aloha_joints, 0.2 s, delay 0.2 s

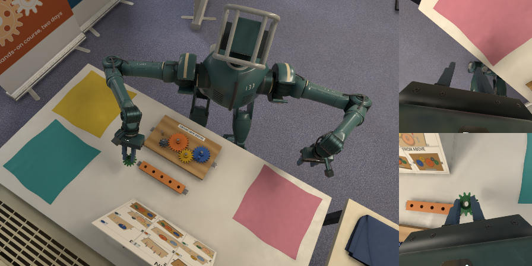R joints 95 92 -83 124 -105 75 42, 429 -421 919, 54 -9 -84, -17 -99 0, 24. L joints 113 71 -94 112 -76 103 43, 388 333 945, 0 0 -100, 1 -100 0, 48. Torso joints 259. Base. Camera 776 -151 1955, -43 2 -90, -8 100 6
[1.964, 1.245, -1.633, 1.963, -1.333, 1.802, 0.749, 0.43, 1.660, 1.614, -1.444, 2.158, -1.837, 1.316, 0.741, 0.22, 0.259, 0.000, 0.000, 0.000]

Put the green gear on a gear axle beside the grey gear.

[1.963, 1.245, -1.634, 1.964, -1.334, 1.800, 0.749, 0.43, 1.656, 1.645, -1.436, 2.214, -1.830, 1.318, 0.756, 0.00, 0.259, 0.000, 0.000, 0.000]
